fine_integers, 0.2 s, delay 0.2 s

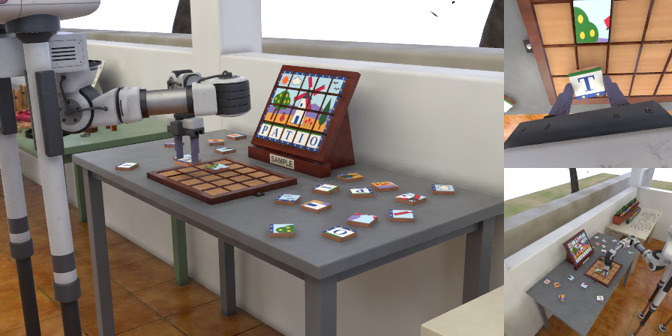R 618 148 69, 1 0 -100, 19 -98 0, 55. Base. Camera -317 -1448 512, 57 78 -25, 80 -60 -3
61816,14765,6910,31248,3035,160,5518,0,0,0

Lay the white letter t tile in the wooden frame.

58644,8092,5602,31349,96,86,4928,4,1,0
